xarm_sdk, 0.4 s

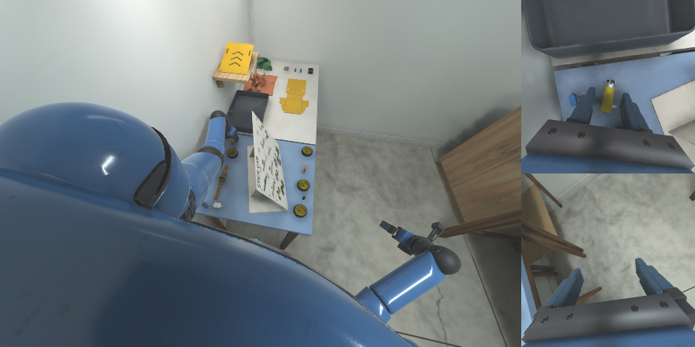R 511 -361 894, 54 13 -83, 2 -99 -14, 94. L 618 549 837, 34 1 -94, 3 -100 0, 46. Base. Camera 88 35 1636, 43 26 -86, 52 -86 0
right.set_servo_cartesian([511.5, -361.0, 894.5, -170.3, -32.8, -4.1])
right.set_gripper_position(850)
left.set_servo_cartesian([617.8, 549.2, 836.8, 179.8, -19.7, 1.9])
left.set_gripper_position(419)
base.move(0.0, 0.0, 0.0)

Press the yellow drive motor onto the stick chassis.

right.set_servo_cartesian([511.2, -361.2, 894.4, -170.3, -32.8, -4.1])
left.set_servo_cartesian([618.4, 549.6, 824.7, 179.9, -19.8, 2.2])
base.move(0.1, 0.1, 0.0)
